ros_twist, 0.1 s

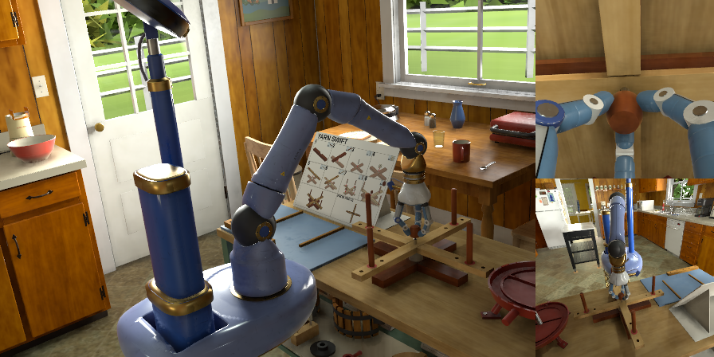R 530 -109 914, -1 0 -100, 84 -54 -1, 24, tips 0 -20 146, 18 10 145, -18 10 145. Base. Camera -651 -1132 1617, 53 79 -31, 80 -59 -11

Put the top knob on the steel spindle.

twist: {linear: {x: -0.001, y: -0.006, z: -0.031}, angular: {x: 0.00, y: 0.00, z: 0.00}}
gripper: {position: 0.009}
thumb: {thumb_x: 0.000, thumb_y: 0.000, thumb_z: 0.000}
index: {index_x: 0.000, index_y: 0.000, index_z: 0.000}
middle: {middle_x: 0.000, middle_y: 0.000, middle_z: 0.000}
cmd_vel: {linear: {x: 0.000, y: 0.000}, angular: {z: 0.00}}
